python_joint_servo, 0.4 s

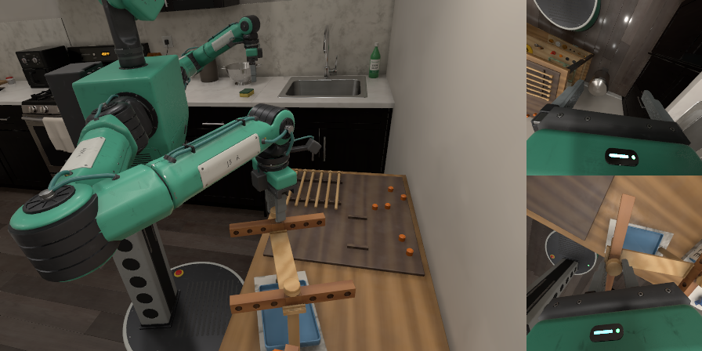R joints 103 79 -97 126 95 -93 -160, 432 -383 1072, 0 0 -100, 45 -89 0, 29. L joints -15 86 42 120 100 -115 30, 382 502 1170, 0 0 -100, 0 100 0, 110. Torso joints 680. Base. Camera 427 -956 1504, -3 86 -51, 100 -2 -8
right.servo_j([1.793, 1.385, -1.688, 2.201, 1.662, -1.625, -2.793])
right.gripper.move(0.029)
left.servo_j([-0.260, 1.493, 0.725, 2.087, 1.744, -2.010, 0.517])
left.gripper.move(0.110)
torso.move(0.680)
base.move(0.000, 0.000, 0.000)

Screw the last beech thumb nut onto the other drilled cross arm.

right.servo_j([1.770, 1.385, -1.686, 2.201, 1.649, -1.613, -2.581])
right.gripper.move(0.000)
left.servo_j([-0.261, 1.495, 0.724, 2.087, 1.744, -2.008, 0.517])
